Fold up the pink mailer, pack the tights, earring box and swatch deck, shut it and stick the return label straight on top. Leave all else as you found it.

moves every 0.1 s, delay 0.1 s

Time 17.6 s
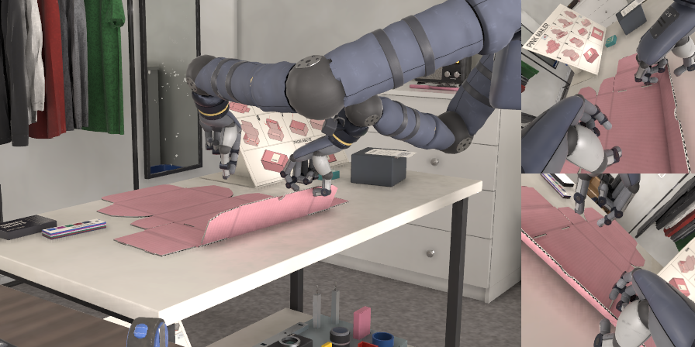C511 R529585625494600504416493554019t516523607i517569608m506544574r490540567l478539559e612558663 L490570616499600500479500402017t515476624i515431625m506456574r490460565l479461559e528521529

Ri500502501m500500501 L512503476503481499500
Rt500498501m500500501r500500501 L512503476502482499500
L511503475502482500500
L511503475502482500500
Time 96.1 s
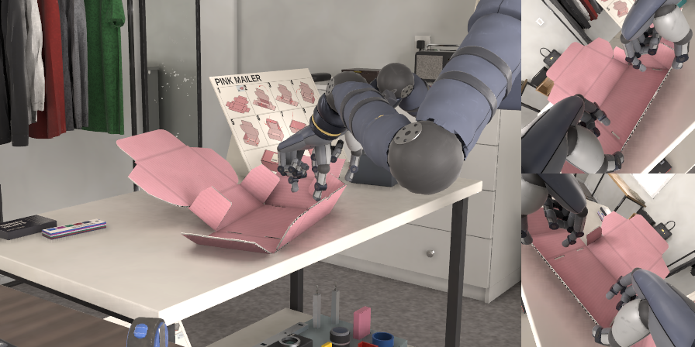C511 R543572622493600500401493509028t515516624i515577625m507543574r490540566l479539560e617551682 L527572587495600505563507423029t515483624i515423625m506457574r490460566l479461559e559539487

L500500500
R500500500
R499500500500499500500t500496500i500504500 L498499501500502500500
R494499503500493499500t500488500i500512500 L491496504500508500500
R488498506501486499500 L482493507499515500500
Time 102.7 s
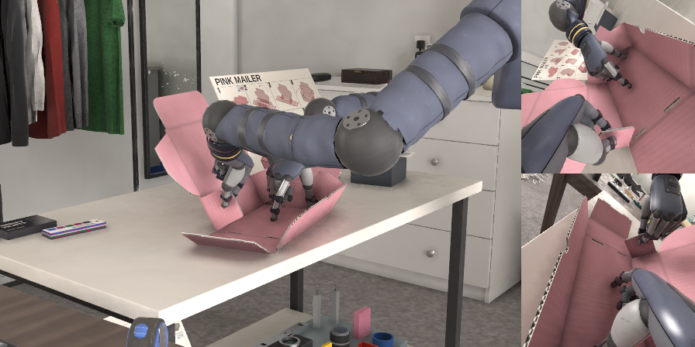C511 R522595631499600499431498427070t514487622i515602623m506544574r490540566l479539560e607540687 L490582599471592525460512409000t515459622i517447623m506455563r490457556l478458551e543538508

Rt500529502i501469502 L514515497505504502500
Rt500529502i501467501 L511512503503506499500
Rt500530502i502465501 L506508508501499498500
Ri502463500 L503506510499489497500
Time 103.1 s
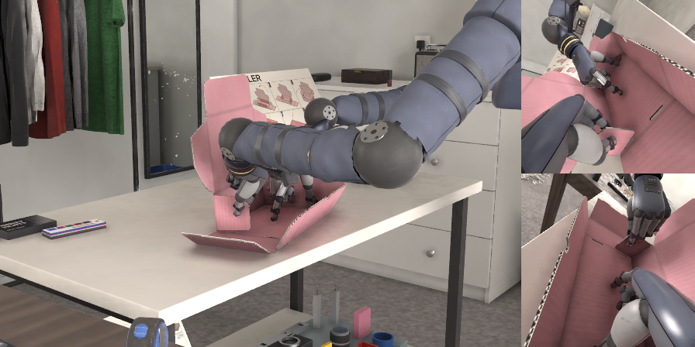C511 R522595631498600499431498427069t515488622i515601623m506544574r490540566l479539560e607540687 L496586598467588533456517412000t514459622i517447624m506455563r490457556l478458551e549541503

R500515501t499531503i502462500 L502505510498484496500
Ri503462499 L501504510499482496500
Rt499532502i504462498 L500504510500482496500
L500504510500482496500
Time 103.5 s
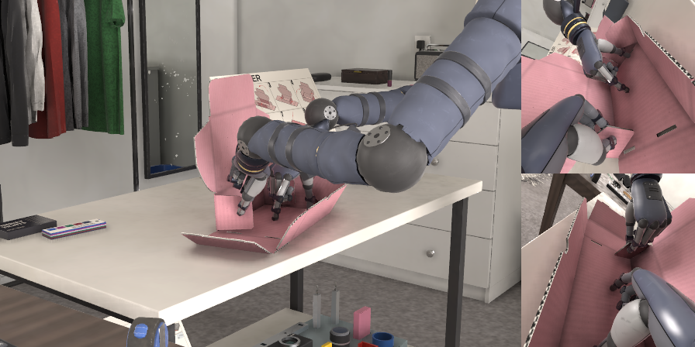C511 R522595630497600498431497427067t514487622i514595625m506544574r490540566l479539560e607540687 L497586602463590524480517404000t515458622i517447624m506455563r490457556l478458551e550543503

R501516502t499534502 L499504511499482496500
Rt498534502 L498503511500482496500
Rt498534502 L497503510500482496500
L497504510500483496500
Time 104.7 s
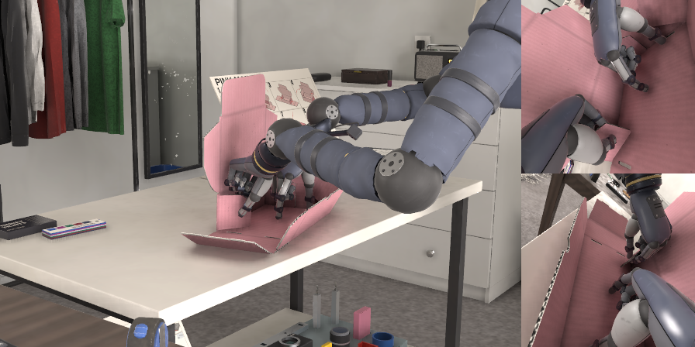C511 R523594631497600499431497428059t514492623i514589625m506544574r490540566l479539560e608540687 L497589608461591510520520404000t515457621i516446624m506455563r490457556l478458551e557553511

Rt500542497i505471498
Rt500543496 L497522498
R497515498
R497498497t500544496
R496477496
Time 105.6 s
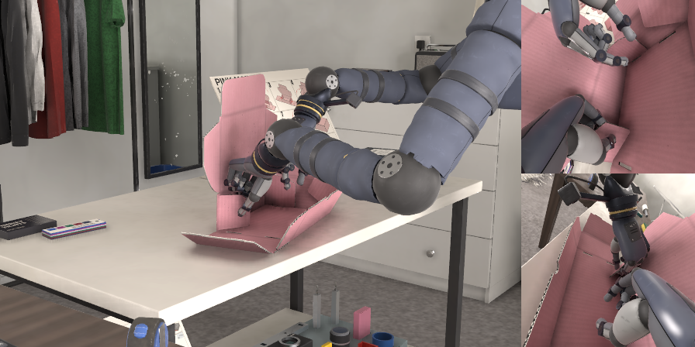C511 R524576632499600500432500427017t514526624i516571625m506544574r490540566l479539560e605535691 L497589608461591511520520404000t515456621i516445624m506454562r490457556l478458551e558553511

R512472539490493506500i499507500
R514477543489493507500t500496500
R515480545488493508500
R515483546488492509500
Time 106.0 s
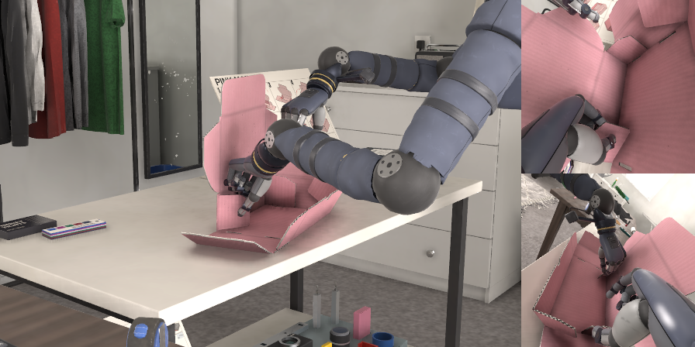C511 R530563648489598486440482422031t515515624i515579625m506544574r490540566l479539560e618531702 L496589608461592511520520404000t515456621i516445624m506454562r490457556l478458551e557553511

R514493548487493509500
R513504549486494508500e529504506
R513513550486495508500
R512518549486495508500t500502500i500498500
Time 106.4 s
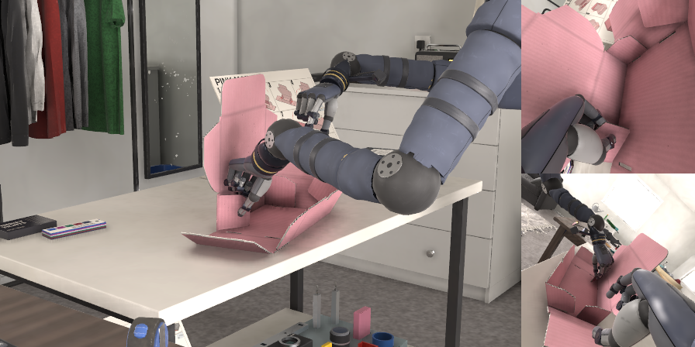C511 R536560665479592468451462422031t515515624i515579625m506544574r490540566l479539560e632531707 L496589608461591511520520404000t515456621i516445624m506454562r490457556l478458551e557553511

R509526539486496507500t501506500i501495500l500500499
R504531526487497507500t500502500i500498500
R500524513492498504500
hold
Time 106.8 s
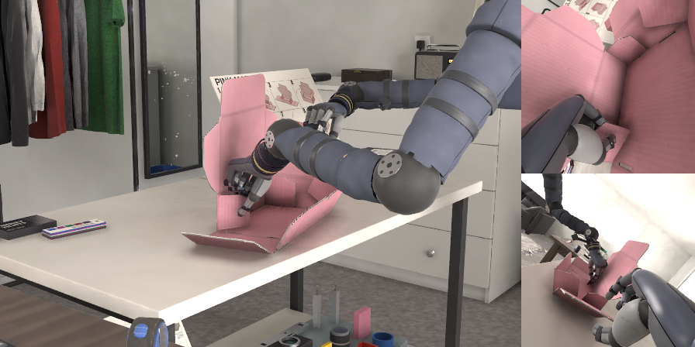C511 R541570682470579447462439431026t515518624i515576625m506544574r490540566l479539559e635537704 L496589608461591511520520404000t515456621i516445624m506454562r490457556l478458551e557553511

R496503501
hold
hold
R493508491499500500500t500504500i500495500
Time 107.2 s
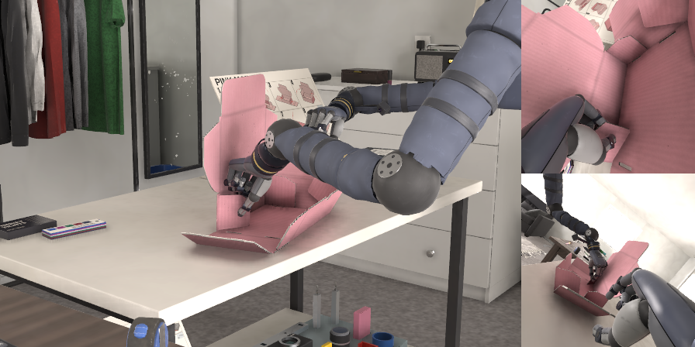C511 R541570682470579446462439431028t515517624i515576625m506544574r490540566l479539559e634538703 L496589608461591511520520404000t515456621i516445624m506454562r490457556l478458551e557553511

R489514483498500500500
R487516479498500500500t500504500i500495500
R488515481498500501500t500504500i500495500
R492511488i500495500
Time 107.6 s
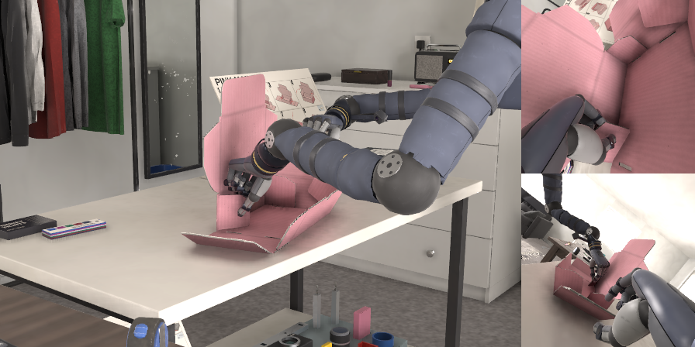C511 R538575675469577444463437432021t515521624i515572625m506544574r490540566l479539559e632541700 L496589608461591511520520404000t515456621i516445624m506454562r490457556l478458551e557553511

R495505496t500503500
Rt500501500i500499500
Rt500507499i500492498m500500499r500500499
Rt500502500i500496500m500500501r499500500
Rt500503500i500496500m500500501
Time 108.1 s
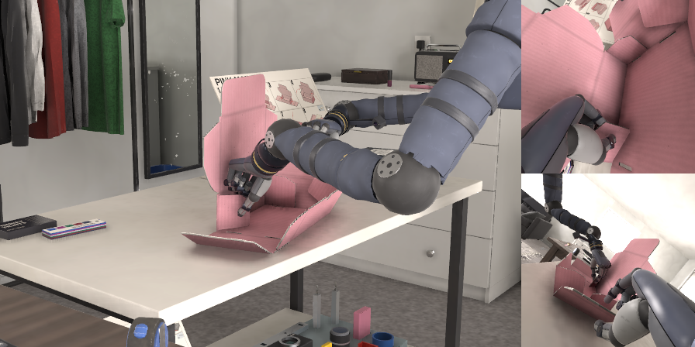C511 R537576673469577444464436433017t515524624i515568626m506544574r490540566l479539559e631543698 L496589608461591511520520404000t515456621i516445624m506454562r490457556l478458551e557553511

Rt500502501i500498501m500500501
Rt500503500i500496500
Rt500504500i500495500
Rt500505500i501495500
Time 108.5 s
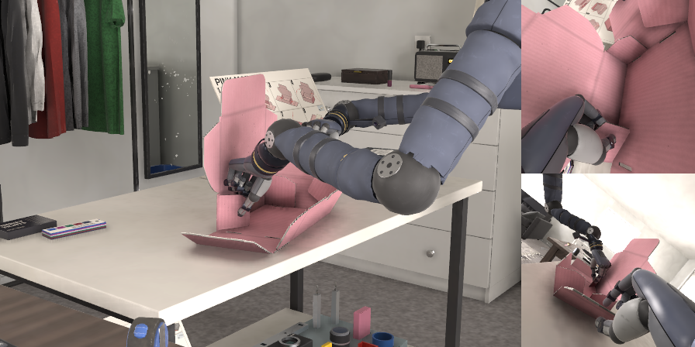C511 R537576673469577444464436433008t515529624i516561626m506544574r490540566l478539559e631543698 L496589608461591511520520404000t515456621i516445624m506454562r490457556l478458551e557553511

Ri501495500
Rt500504500i501495500
Rt499504500i500495500
Rt499505500i500495500
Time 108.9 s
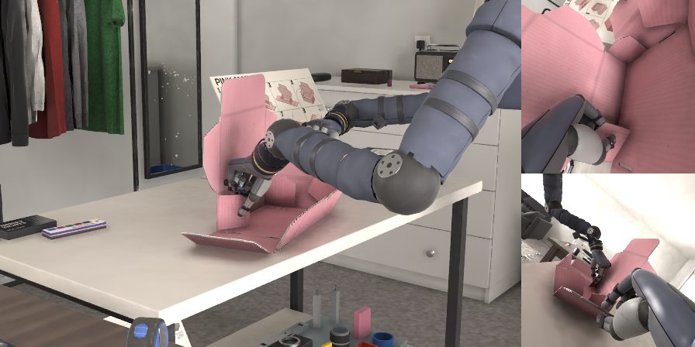C511 R537576673469577444464436433000t515534624i517555626m506544574r490540566l478539559e631543698 L496589608461591511520520404000t515456621i516445624m506454562r490457556l478458551e557553511

Rt500505500
Rt501509497i502490496m500500499
Rt503522491i505477489m500500497r500500497l501500498
Rt504533483i507466480
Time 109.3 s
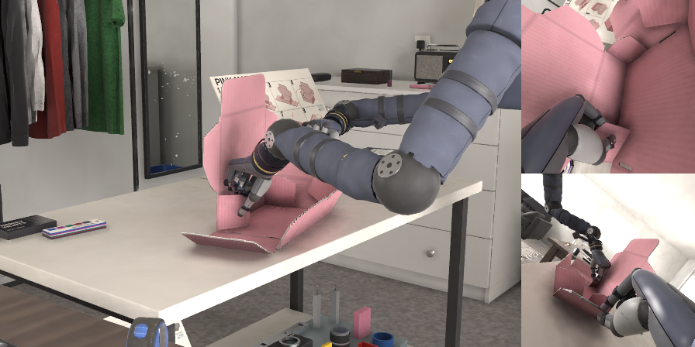C511 R537576673469577444464436433000t515537624i517552626m506544574r490540566l478539559e631543698 L496589608461591511520520404000t515456621i516445624m506454562r490457556l478458551e557553511

Rt504533482i507467479m500500497l501500497
Ri507467480m500500497r500500497
Rt505533483m500500497l501500498
Ri507467480m500500497r500500497l501500498
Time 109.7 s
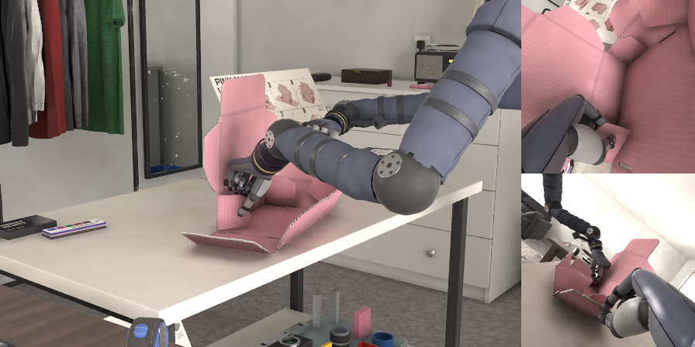C511 R537576673469577444464436433000t515539624i517551625m506544570r490540563l479539556e631543698 L496589608461591511520520404000t515456621i516445624m506454562r490457556l478458551e557553511

Rm500500497r500501497l500500498
hold
Rm500500497r500501497l500501498
R496502500501500499500
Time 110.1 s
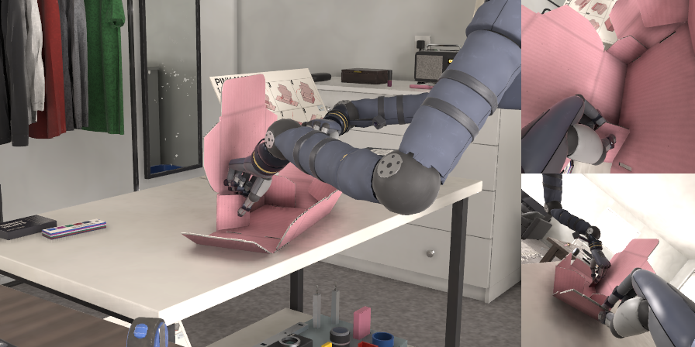C511 R537576673469576444464436433000t515539624i517550625m506544567r490541559l479539554e631543698 L496589608461591511520520404000t515456621i516445624m506454562r490457556l478458551e557553511

R494497496507500495500m500500497r500501498l500501498e501490509
R492491491513500492500
R491488488516500491500
R491488488516500491500m500501499r500501499l500501499
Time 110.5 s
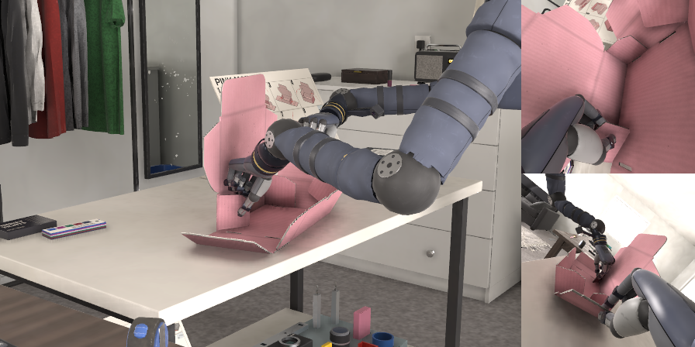C511 R536573671475585454459448425000t515539624i517550625m506544563r490542557l478540552e631539701 L496589608461591511520520404000t515456621i516445624m506454562r490457556l478458551e557553511

R491490488516500491500
R491491488516500490500
R491493487517500490500
R490495486517500491500
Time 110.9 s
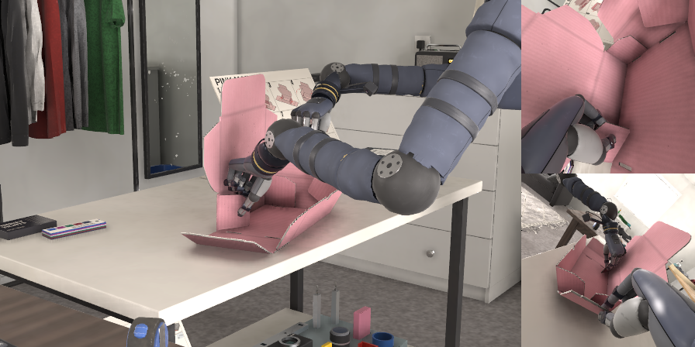C511 R534569666487596477454473416000t515539624i517551625m506545563r490542556l478541551e627532705 L496589608461591511520520404000t515456621i516445624m506454562r490457556l478458551e557553511

R490498486516500491500
R490503486516500490500
R490508485516500491500
R490512485515500491500
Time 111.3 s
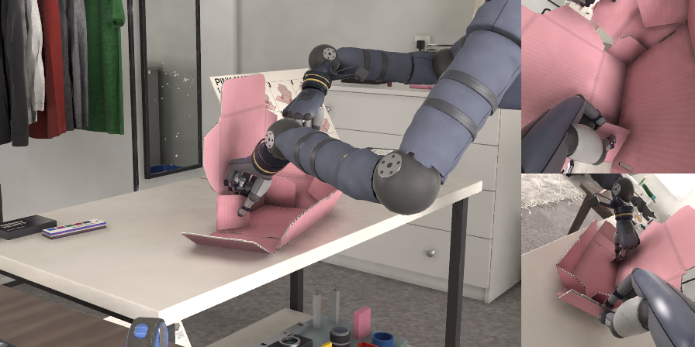C511 R532568661500600501452501412000t515539624i517550625m506545563r490542556l478541551e616526704 L496589608461591511520520404000t515456621i516445624m506454562r490457556l478458551e557553511

R490515487512500492500e475493489
R491515489510499494500
R494511494
R496506499
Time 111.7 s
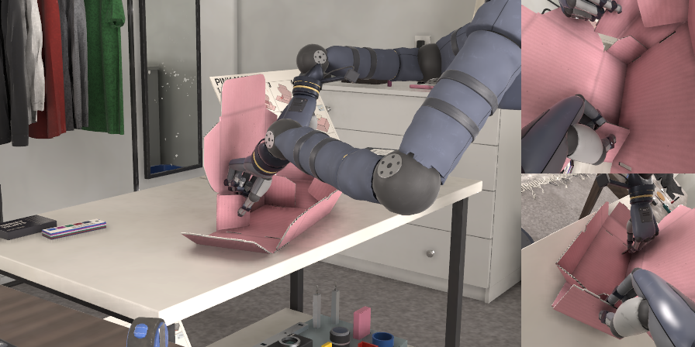C511 R530572656509598519453521414000t515540623i517551625m506545563r490542556l478541551e606523700 L496589608461591511520520404000t515456621i516445624m506454562r490457556l478458551e557553511

R499499506495500502500
R502494511490500504500
R504492515488500506500
R503494516488500506500t504524489i505473486r500501500
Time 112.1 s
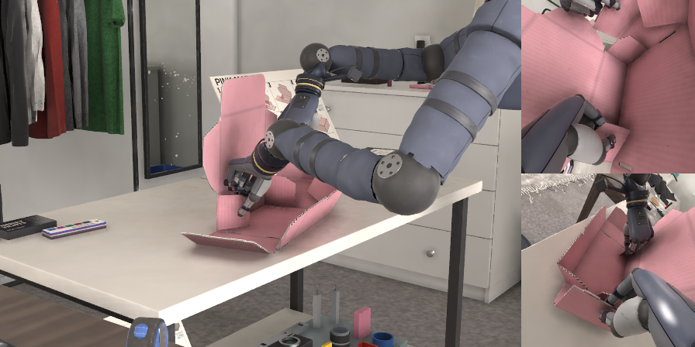C511 R531570659505599511452512413000t515540623i517551625m506545563r490542556l478541551e609523702 L496589608461591511520520404000t515456621i516445624m506454562r490457556l478458551e557553511

R501497511492500503500t501508497i501490496r500501500
R498500505497500501500t500499500i500501500r500499500
Rt500499500i500502500r500499500
Rt500498500i500503500
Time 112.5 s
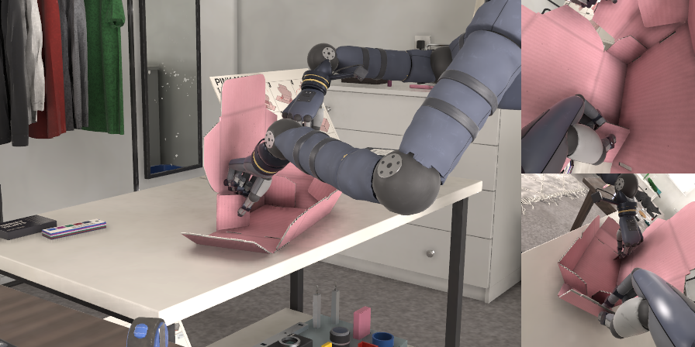C511 R532568662500600502452502412000t515537624i516552626m506545563r490542556l478541551e615524705 L496589608461591511520520404000t515456621i516445624m506454562r490457556l478458551e557553511

Rt500497500i499504500
Rt500488500i498515499m500499505r500500503l500499503
Rt500486500i498515500m500499504r500499504
Rt500489500i499512500m500499507r500499507l501498506
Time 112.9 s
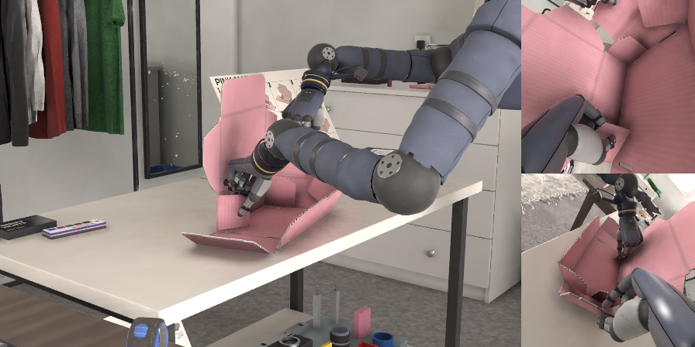C511 R532568662500600502452502412007t515530624i515561625m506544565r490542558l478541552e615524705 L496589608461591511520520404000t515456621i516445624m506454562r490457556l478458551e557553511

Rt500497500l501499503
Ri500501500m500501504r500499504
Rm500501503r500500502l500500502
R497501500t500496500i500504500m500500502r500500502
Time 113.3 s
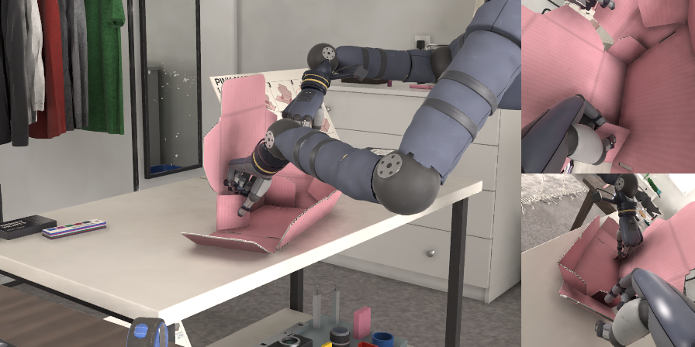C511 R532568662500600502452502412018t515524624i515570625m506544571r490540564l479539556e615524705 L496589608461591511520520404000t515456621i516445624m506454562r490457556l478458551e557553511

R497491501498500500500t500490500i500509500m500500502
R498480502495500502500m500500502l500500502
R498475503494500502500
R498478503495500502500i500502500
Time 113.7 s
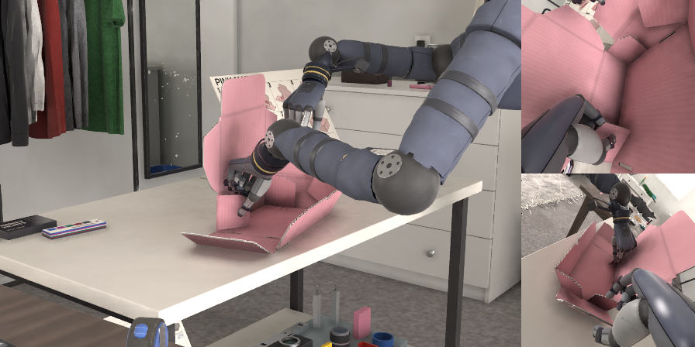C511 R532562662498600498452497412030t515516624i515578625m506544573r490541565l478539559e616523706 L496589608461591511520520404000t515456621i516445624m506454562r490457556l478458551e557553511

R497487502
Rl501500500
R496502500
hold
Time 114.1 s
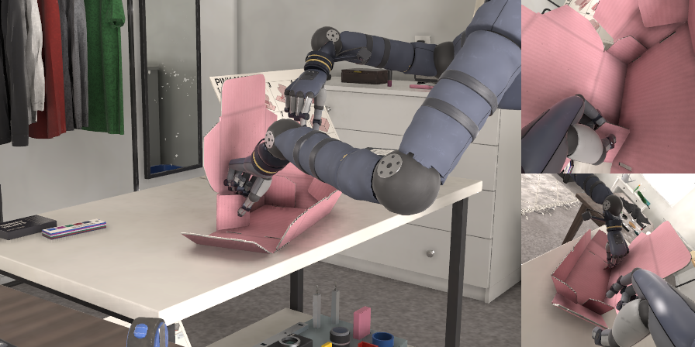C511 R532557662496600494452493413032t515514624i515579625m506544574r490541566l479539559e617522707 L496589608461591511520520404000t515456621i516445624m506454562r490457556l478458551e557553511

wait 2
R496502501
R494503501
R493504501
hold
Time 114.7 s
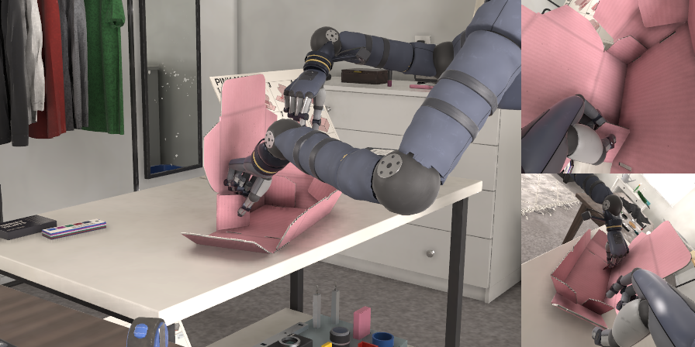C511 R532557662496600495452493413032t515514624i515579625m506544574r490541566l479539559e617522707 L496589608461591511520520404000t515456621i516445624m506454562r490457556l478458551e557553511

hold
R497502501
hold
R499502502499503500500t500494500i500507500
R505502504497510499500t500485500i500515500
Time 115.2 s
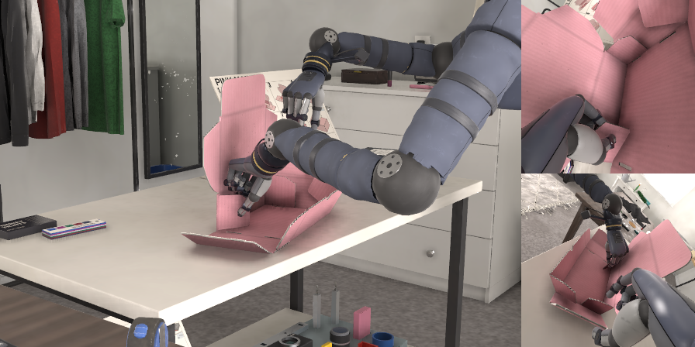C511 R531557662496600494452493413032t515514624i515579625m506544574r490541566l479539559e616522706 L496589608461591511520520404000t515456621i516445624m506454562r490457556l478458551e557553511

R511503505495515499500i500514500
R513503506495517499500
R512502506495518499500
R512502506495518499500t500498500
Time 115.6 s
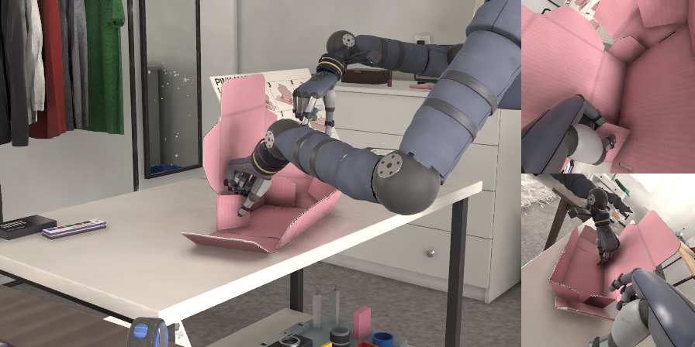C511 R537557664495599490436489424054t515500624i515594626m506544574r490541566l479539559e626523710 L496589608461591511520520404000t515456621i516445624m506454562r490457556l478458551e557553511

R513503506495518498500e530494509
R513503506495518498500
R512503506495518499500
R512503505495518499500
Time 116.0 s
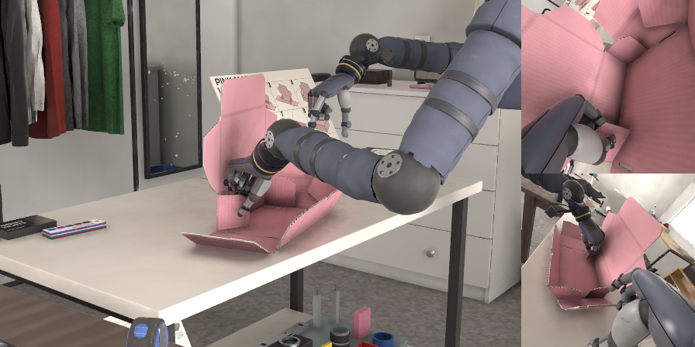C511 R544557666493598483416485448056t515498624i515595626m506544574r490541566l479539559e639521714 L496589608461591511520520404000t515456621i516445624m506454562r490457556l478458551e557553511

R513502506495518499500
R513502506495518499500
R513503505495518498500
R512503505495518498500
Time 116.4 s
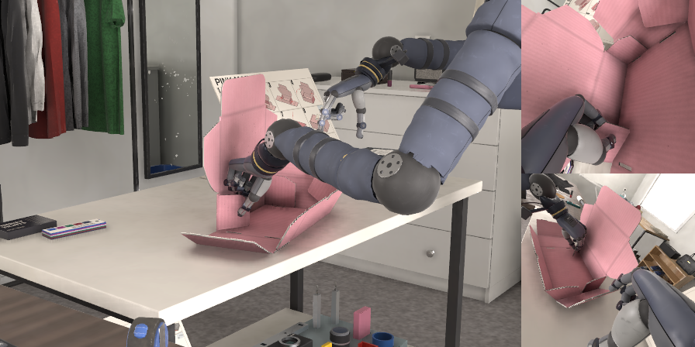C511 R551558668488597479405483474056t515498624i515595626m506544574r490541566l479539559e651518715 L496589608461591511520520404000t515456621i516445624m506454562r490457556l478458551e557553511

R511504505495518499500
R508508503494518499500
R504513500494517500500
R501517498493517500500
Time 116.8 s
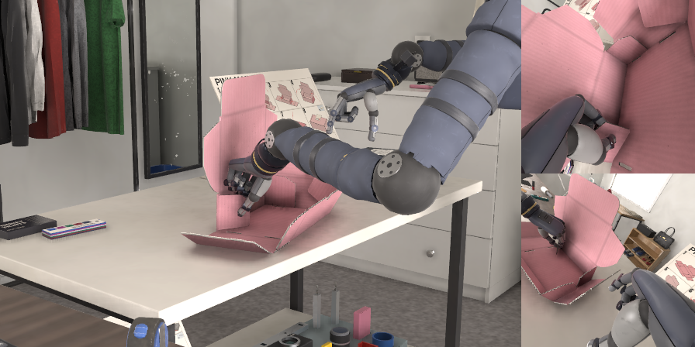C511 R556559669483595475402483502056t515498624i515595626m506544574r490541566l479539559e660516716 L496589608461591511520520404000t515456621i516445624m506454562r490457556l478458551e557553511

R498519497493517501500
R497521496493518501500
R497521495493518501500
R497522494494518501500
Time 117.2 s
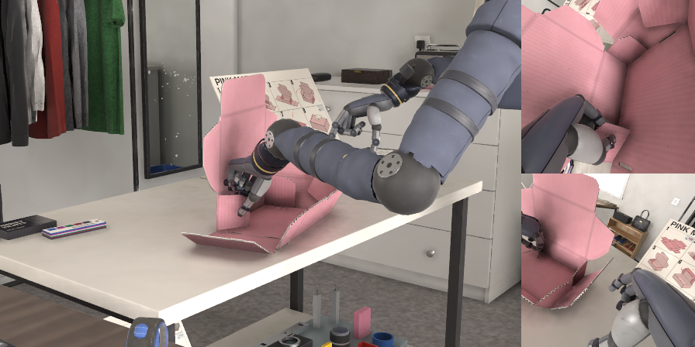C511 R557567668474592470406483529056t515498624i515595626m506544574r490541566l479539559e664523712 L496589608461591511520520404000t515456621i516445624m506454562r490457556l478458551e557553511

R495523492495518501500
R493523490496518501500
R491524489498518501500
R491525487498519501500e495541465
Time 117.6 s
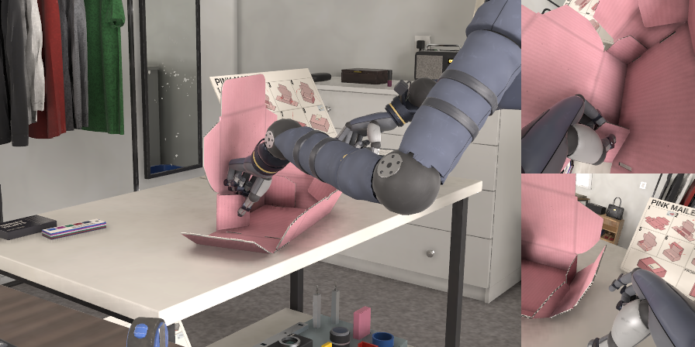C511 R556576664464589472418483554056t515498624i515595626m506544574r490541566l479539559e665538703 L496589608461591511520520404000t515456621i516445624m506454562r490457556l478458551e557553511

R492521489498516501500
R495512494
R496504499500502500500
hold
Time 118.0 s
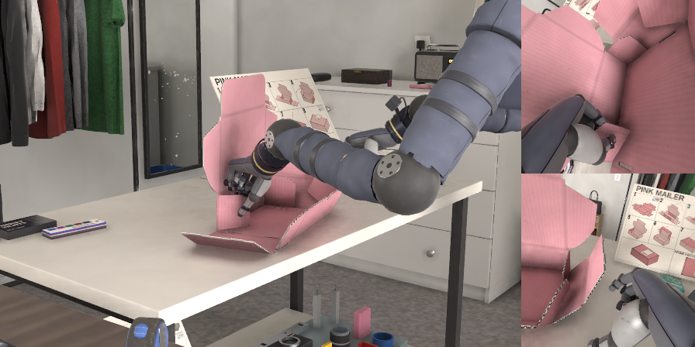C511 R554582660458588477429483568056t515498624i515595626m506544574r490541566l479539559e664551691 L496589608461591511520520404000t515456621i516445624m506454562r490457556l478458551e557553511

hold
R494503492500500499500
R490505484
R488504481
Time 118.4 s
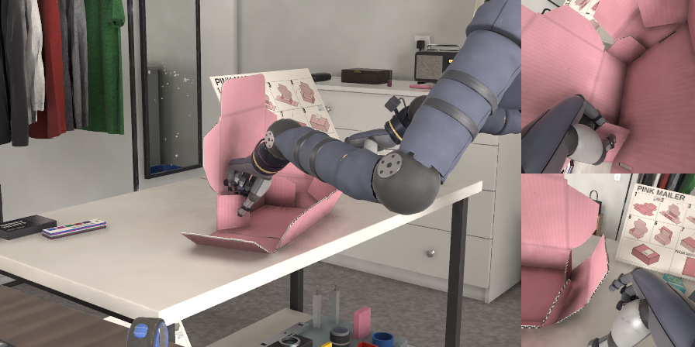C511 R553583658458588477429484569056t515498624i515595626m506544574r490541566l479539559e663552690 L496589608461591511520520404000t515456621i516445624m506454562r490457556l478458551e557553511

R488502482
R488501482
R489502482501500499500
R489502481503501497500
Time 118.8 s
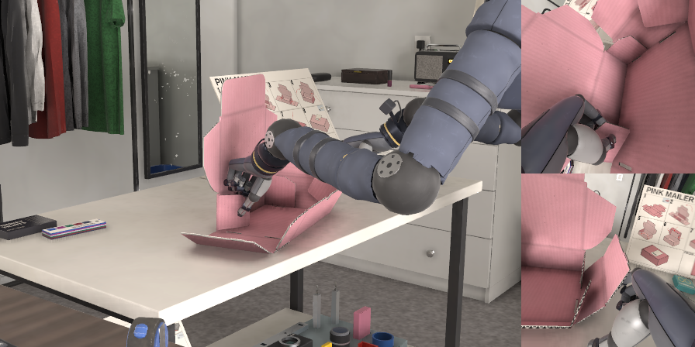C511 R549583650458588477429484568056t515498624i515595626m506544574r490541566l479539559e657558683 L496589608461591511520520404000t515456621i516445624m506454562r490457556l478458551e557553511

R488501480504501495500e476511484
R487501480505501494500e473509483
R488501482505501494500e475508482
R492502488504500496500i501500500e485505488
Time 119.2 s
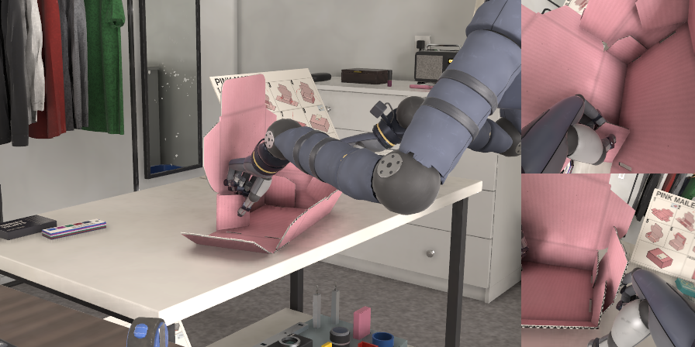C511 R545583641463592484429484569056t515498624i514595625m506544574r490541566l479539559e648562676 L496589608461592511520520404000t515456621i516445624m506454562r490457556l478458551e557553511

R495502496e494502496
hold
hold
R492498501502498507500i502498500
